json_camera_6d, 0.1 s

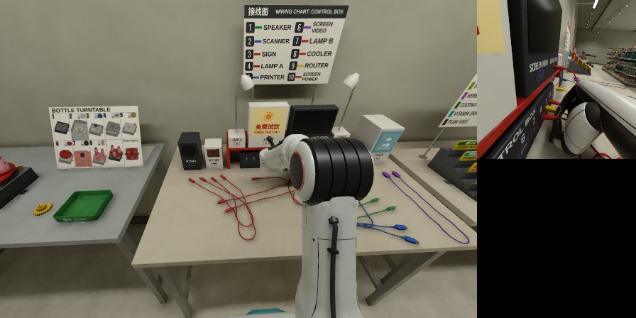R 302 42 933, 20 33 92, 97 -20 -14, 0, tips 24 57 152, 27 73 155, 9 64 89, -14 60 80, -31 59 72. Base. Head -3 37. Camera 622, 0 -80 -60
{"arm": {"position": [0.302, 0.042, 0.933], "rotation": [-0.140, -0.922, 0.362, 0.970, -0.201, -0.137], "gripper": 0.000, "thumb": [0.024, 0.057, 0.152], "index": [0.027, 0.073, 0.155], "middle": [0.009, 0.064, 0.089], "ring": [-0.014, 0.060, 0.080], "little": [-0.031, 0.059, 0.072]}, "base": [0.000, 0.000, 0.000], "head": [-0.051, 0.644]}

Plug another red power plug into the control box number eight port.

{"arm": {"position": [0.300, 0.033, 0.940], "rotation": [-0.149, -0.918, 0.367, 0.969, -0.209, -0.131], "gripper": 0.000, "thumb": [0.027, 0.073, 0.145], "index": [0.030, 0.056, 0.146], "middle": [0.009, 0.063, 0.090], "ring": [-0.015, 0.061, 0.079], "little": [-0.030, 0.058, 0.072]}, "base": [0.000, 0.000, 0.000], "head": [-0.051, 0.644]}
